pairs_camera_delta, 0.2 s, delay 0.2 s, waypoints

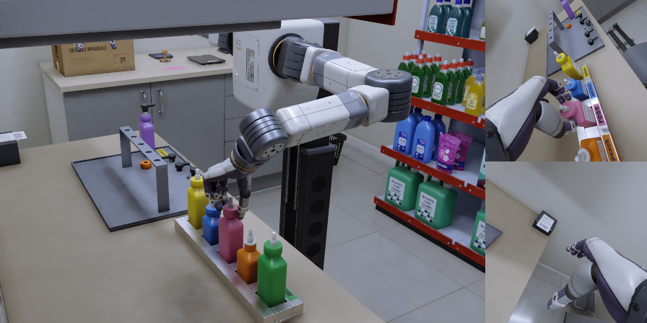R -503 -395 1717, -1 92 39, -90 16 -40, 96, tips 15 -12 123, 21 106 124, 4 106 125, -13 107 122, -28 104 102. L -24 98 1037, -1 92 39, 68 29 -67, 39, tips 15 -20 124, 24 -73 125, 6 -74 125, -10 -40 63, -22 -40 58. Base. Camera 640, 1 -92 -39

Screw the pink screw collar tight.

R: position x=+0 y=+0 z=+0 thumb thumb_x=+0 thumb_y=+0 thumb_z=+0 | L: position x=+0 y=+0 z=+1 rotation rx=+0.0 ry=-25.0 rz=-10.3 grip=+1 thumb thumb_x=+0 thumb_y=+0 thumb_z=+0 index index_x=+0 index_y=+0 index_z=+0 middle middle_x=+0 middle_y=+0 middle_z=+0 ring ring_x=+0 ring_y=+0 ring_z=+1 little little_x=+0 little_y=+0 little_z=+1 | base forward=+0 left=+0 turn_left=+0.0
